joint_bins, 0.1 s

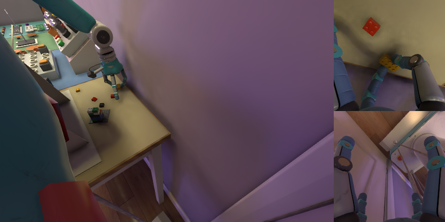R joints 11 39 -86 97 -164 60 172, 122 -221 670, -1 0 -100, 0 100 0, 126, tips 0 -73 123, 72 0 123, 0 72 123, -72 0 123. L joints 30 78 -76 77 89 -38 -26, 335 593 821, 7 2 -100, -85 53 -5, 12, tips 0 13 123, 92 0 112, 0 -12 123, -92 0 112. Torso joints 592. Base. Head 47 45. Camera 132 60 1188, 48 52 -71, 73 -68 0

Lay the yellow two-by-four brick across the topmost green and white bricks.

128 128 128 128 128 128 128 255 128 128 128 128 128 128 128 128 128 128 128 128 124 137 127 145 121 132 115 0 128 128 128 127 128 129 128 128 128 129 128 129 128 128 128 128 128 128
